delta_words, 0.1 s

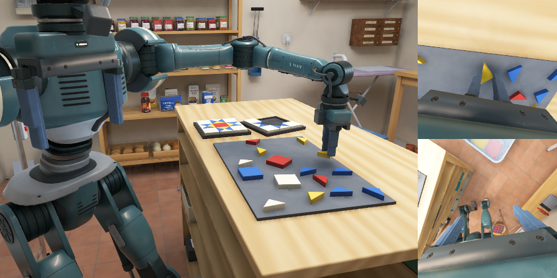R -174 124 415, 0 100 0, -54 0 -84, 110. L 326 325 826, 0 100 0, 7 0 -100, 25. Base. Camera 376, -1 33 94, 100 2 0

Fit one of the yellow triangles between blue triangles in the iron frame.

R away 1 L left 16 up 14 away 50 cw 9 close 7 B500500500
